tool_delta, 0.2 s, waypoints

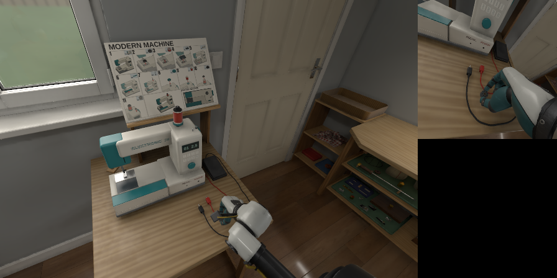R 73 657 379, -21 98 2, -13 -5 99, 8, tips 15 30 124, 16 61 125, 6 44 69, -10 41 61, -21 40 55. Base. Head -33 34. Camera 1415, 2 61 79, 100 -3 0

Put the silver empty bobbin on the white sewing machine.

R517528456499501502492t501505499i501495499m500500500r500500501l500500500 B500500500 E501500
